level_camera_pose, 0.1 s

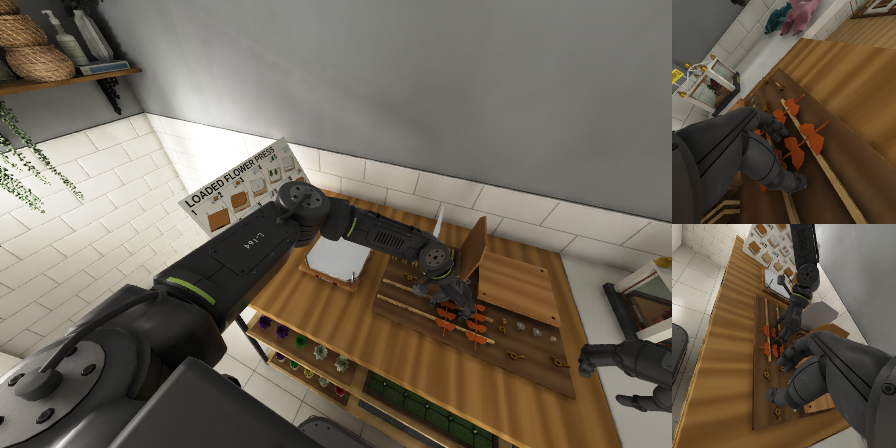R 412 413 83, 0 100 0, -52 0 85, 30, tips 13 18 105, 19 61 105, 5 60 106, -9 34 55, -18 33 50. L 284 557 269, 1 100 0, -90 1 43, 56, tips 12 -5 105, 19 -74 106, 5 -73 105, -8 -34 55, -18 -33 50. Base. Head 26 43. Camera 1399, 0 68 73, 100 0 0
R603603271500600500448500585030t500500500i500500500m500500500r500500500l500500500 L571639317501600500410501543056t500500500i500500500m500500500r500500500l500500500 B500500500 E500500

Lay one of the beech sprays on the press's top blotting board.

L571639317501600500410501543053t500498500i500502500m500503500
